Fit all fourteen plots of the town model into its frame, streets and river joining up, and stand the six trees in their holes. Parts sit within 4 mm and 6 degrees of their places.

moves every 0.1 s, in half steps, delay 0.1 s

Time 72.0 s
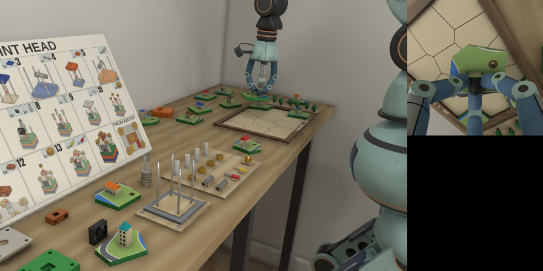C521 R551569537498600500524500597013t500484646i513508647m488506646e593439500

R563500552500572500500i492490494m505497497
R564504553500568500500
R564514553499564498500
R551540541499552498500
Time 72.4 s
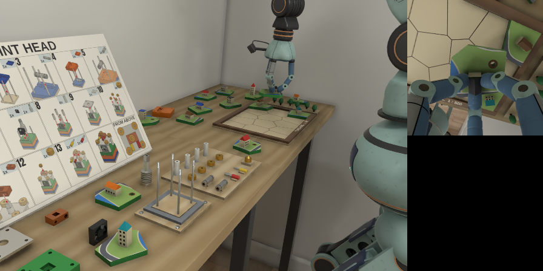C521 R566570548498600500571501570013t500484646i513507646m489506645e597439505

R534562529502540499500
R516562513502520499500m504498498
R504548502
R500526500
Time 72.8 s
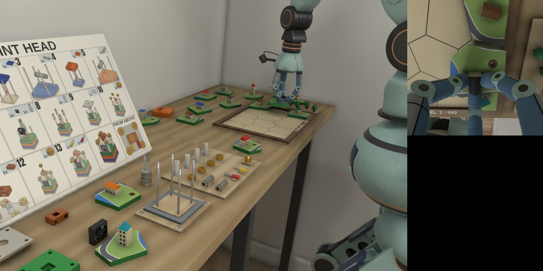C521 R572582554499600500586501551014t500484646i514507646m489506645e594445515

hold
hold
hold
R500500497503502503500
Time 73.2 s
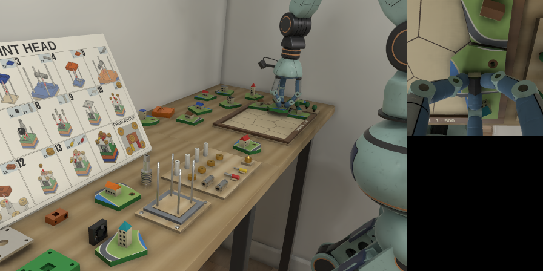C521 R572584554499600500586501551014t500484646i514507646m489506645e593445515

R502500499504504507500m503498499
R504502502502504509500
R504502502501504504500
R501504502501504502500
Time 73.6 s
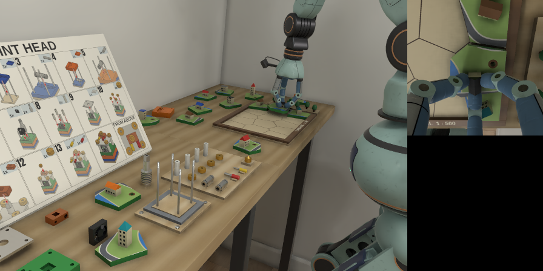C521 R573584554494600502587504549014t500484646i513507646m488507646e594445515

R497504500
R499506498
R501508502
R501510502
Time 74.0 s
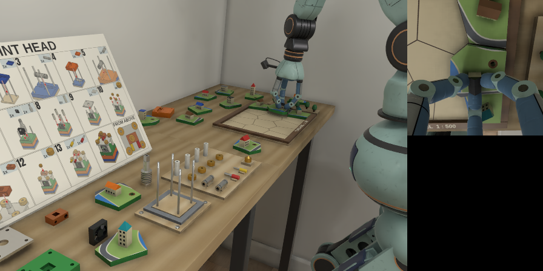C521 R572585554494600502588504548014t500484646i513507646m488507646e594446516

R500510503
R500508503500498500500
hold
R500502500
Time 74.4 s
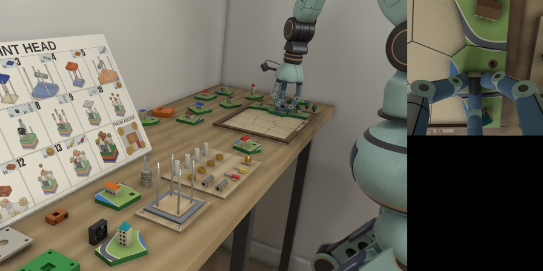C521 R572587554494600502587504549014t500484646i513507646m488507646e593447517

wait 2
Rt500507497i494493496m502498499
Rt500502499i498498499m501499500
Rt500499500i501500500m499501500
Rt500497500i503501500m497502500
Rt500495500i504502500m495503500
Rt500492500i507504500m492504500
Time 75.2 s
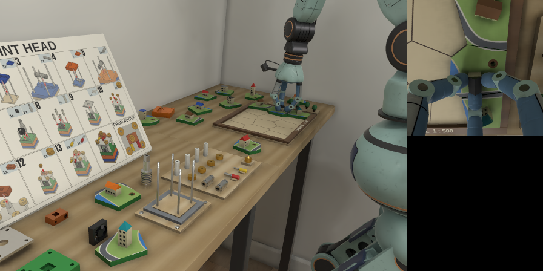C521 R572587554494600502587504549018t500481647i516509647m487508646e593447518

Rt500495500i505503500
Rt500498500i503502500
R500496500m498502501
R502478499
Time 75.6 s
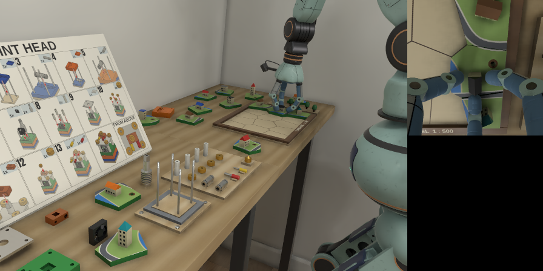C521 R572587554494600502587504549031t500476647i521512647m480511646e593447517

R500454500500498500500
R489430506502484499500
R476420512502466499500
R452438521502452499500
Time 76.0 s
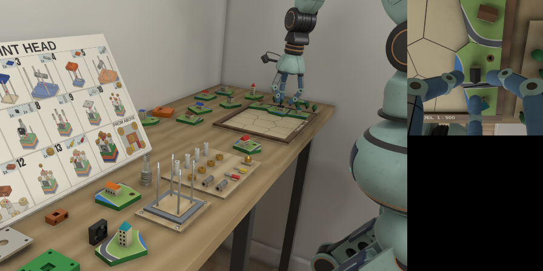C521 R571575555494600503583503556032t500476647i521512647m479512647e598440509

R429466533502440496500
R420486537502434496500
R422496538502432496500
R427498537502428499500
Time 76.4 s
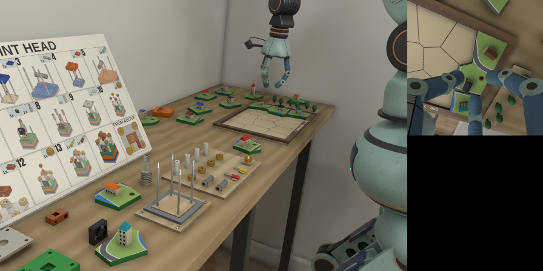C521 R556568562496600502549500587032t500476647i521512647m479512647e592444512

R427498534502428499500
R427498534502428499500
R427500534502428499500
R427498534502428499500
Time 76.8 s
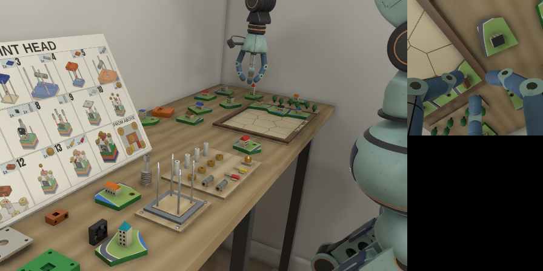C521 R540568570498600501496499600032t500476647i521512647m479512647e584452517

R427498534502428499500
R425498535502430499500
R422498538500434500500
R421498539500440500500
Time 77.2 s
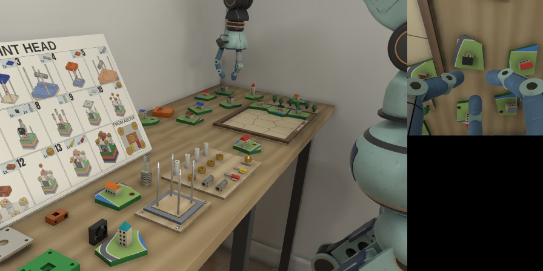C521 R524567577499600500445499584032t500476647i521512647m479512647e575463523

R424498536500448500500
R439498527502462499500
R458500519503478500500
R478500511501490502500
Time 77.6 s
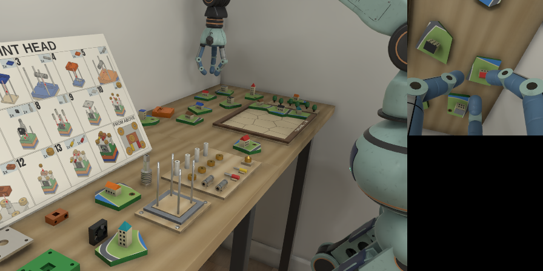C521 R510567584501600500421501562032t500476647i521512647m479512647e568474527

hold
hold
hold
R501514507500492500500
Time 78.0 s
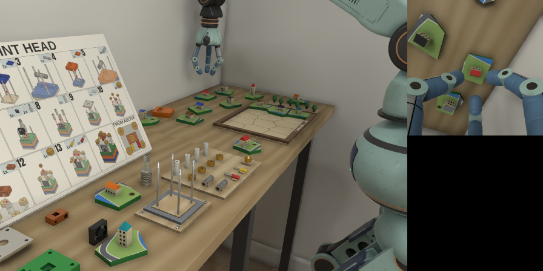C521 R507567585500600500419500558032t500476647i521512647m479512647e567477528

R503534516500484500500
R503552526500472500500
R503562529500464500500
R503564523500468500500
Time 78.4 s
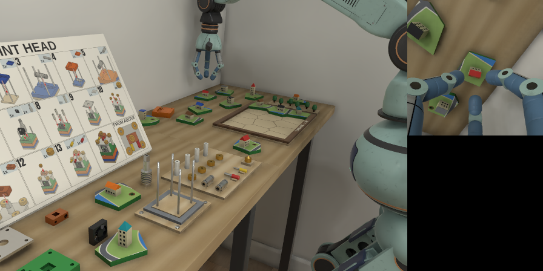C521 R508575589500600500410500544032t500476647i521512647m479512647e565485532

R503560516501476502500
R501546507501488502500
R500530500
R500516500
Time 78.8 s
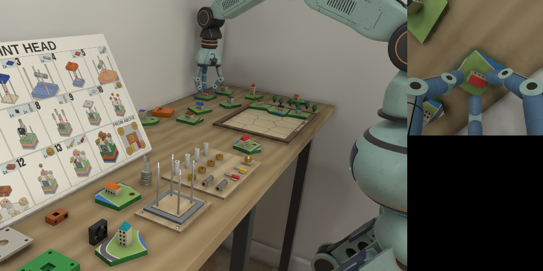C521 R508586592500600500405500531032t500476647i521512647m479512647e564491534

hold
hold
hold
Rt500505500i495498500m505497500
hold
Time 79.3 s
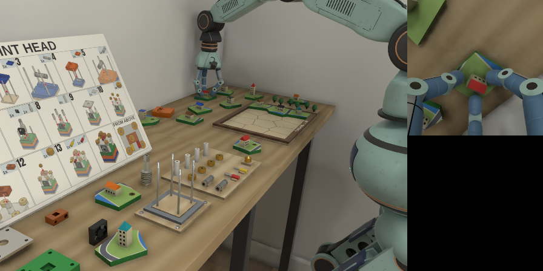C521 R508588592500600500405500531032t500476647i521512647m479512647e564492534

Rt500505500i495497500m505497500
Rt500505500i495497500m505497500
Rt500505500i495497500m505497500
Rt500505500i495497500m505497500
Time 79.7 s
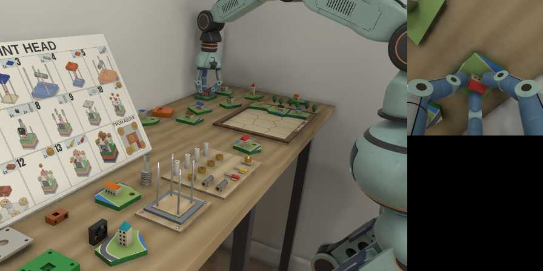C521 R508588592500600501405500531018t500483647i515509647m485509647e564491534

Rt500502499i497498498m503498498
Rt500504498i493496496m507496496
Rt500507496i489494493m511494493
Ri490495494
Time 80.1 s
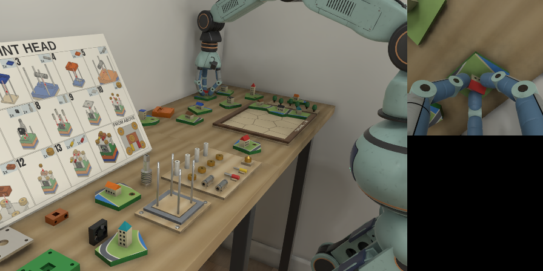C521 R508588592500600500405500531015t500484647i514508647m486508647e564491534

R500488500m510495495
R500466500i491496495
R502438493500494500500
R506416482500482500500
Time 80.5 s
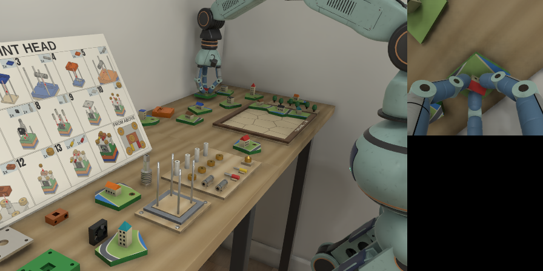C521 R508583592500600501405500530014t500485646i513507646m487507646e565487533

R511422457500470500500
R520452424499458498500
R527478403499448498500
R530492398500442500500
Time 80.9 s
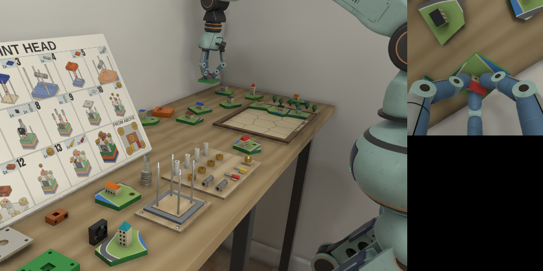C521 R511570583500600501400499510014t500485646i513507646m487507646e568473526

R528498402500442500500
R528500402499440498500
R528500405499438498500
R528500405499438498500
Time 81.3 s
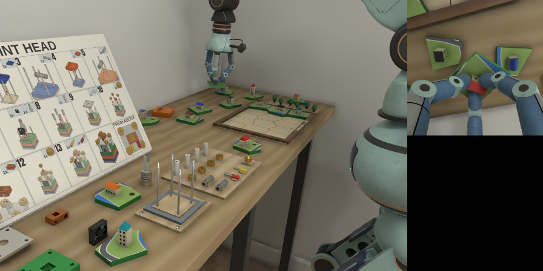C521 R518569558499600501409500459014t500485646i513507646m487507646e575455511

R528500405499440498500
R528500402499440498500
R529502399499442498500
R530504395500446500500
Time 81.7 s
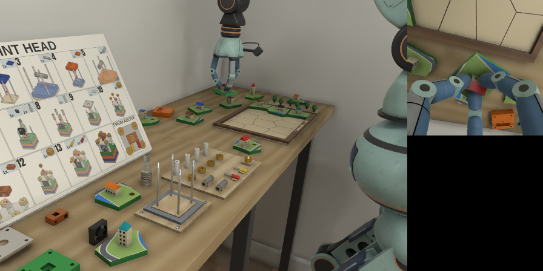C521 R524569536499600501436500423014t500485646i513507646m487507646e579447501

R526524409500454500500
R518556436499466498500m510496495
R508568465497480500500
R503556487497492500500
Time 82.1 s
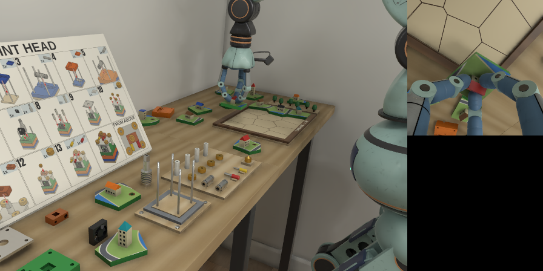C521 R529577519500600501463501407014t500485646i513507646m487507646e577447497

R502536499
R500516500500500500500
Ri490497496
hold
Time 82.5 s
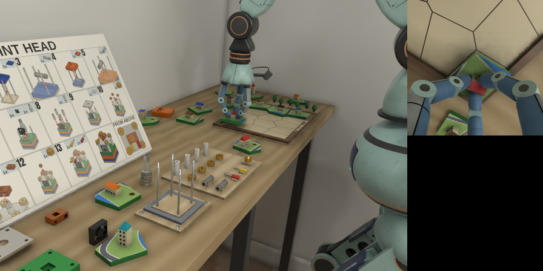C521 R529584518500600500465500406014t500485646i513507646m487507646e574449498

hold
hold
R498502501500502500500
R497504500
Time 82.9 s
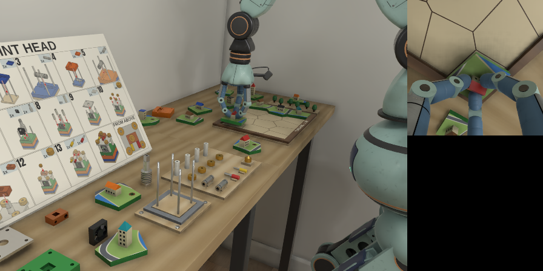C521 R529584518500600500465500406014t500486646i513508646m487508646e574449498

R499506498
R500506500
R500508500
R497510500
